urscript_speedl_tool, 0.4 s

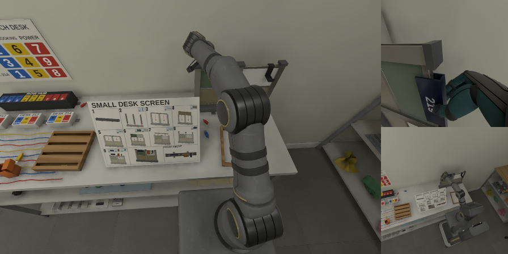R 124 411 642, 67 74 6, -6 -3 100, 14, tips 12 23 105, 17 50 106, 3 51 106. Base. Camera 694, 0 81 59, 100 0 0

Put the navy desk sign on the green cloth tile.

speedl(in_tool([0.009, 0.001, 0.009, -0.02, 0.00, 0.02]), a=5)
rq_move(254)
set_thumb([0.000, 0.000, 0.000])
set_index([0.000, 0.000, 0.000])
set_middle([0.000, 0.000, 0.000])
set_base([0.000, 0.000, 0.000])
